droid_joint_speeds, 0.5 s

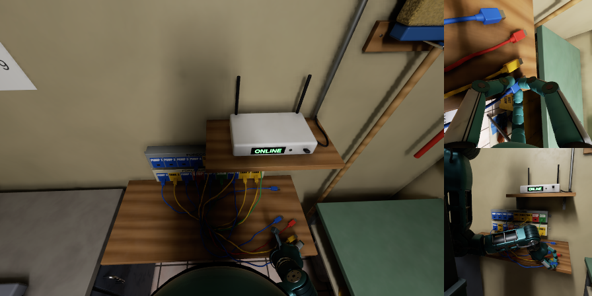R joints 65 -13 114 38 -85 35, 312 -279 909, 45 -59 -67, -49 -79 37, 12, tips 0 -16 152, 8 5 151, -15 9 153. Torso joints 779. Base. Camera 109 -2 1678, 68 -2 -73, -3 -100 0

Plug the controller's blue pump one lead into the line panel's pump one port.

[0.01, 0.01, 0.09, 0.00, -0.08, 0.06, 1.00, 0.000, 0.006, -0.002, 0.002, 0.000, 0.001, 0.004, -0.004, -0.003, 0.000, 0.000, 0.000, 0.000]
